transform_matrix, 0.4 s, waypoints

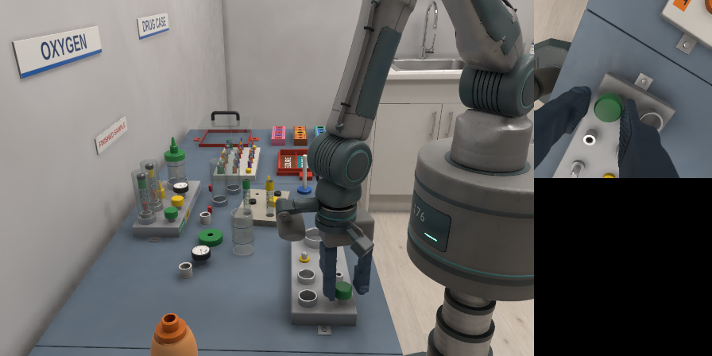R 463 178 59, -1 0 -100, 100 -8 -1, 40. Base. Camera 722 763 549, -22 -89 -40, -97 24 -2
matrix: 0.081 0.997 -0.006 0.463 0.997 -0.081 -0.003 0.178 -0.003 -0.005 -1.000 0.059; gripper: 0.040
base: 0.000 0.000 0.000

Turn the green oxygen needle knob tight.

matrix: -0.776 0.631 -0.008 0.457 0.631 0.776 -0.001 0.193 0.006 -0.006 -1.000 0.059
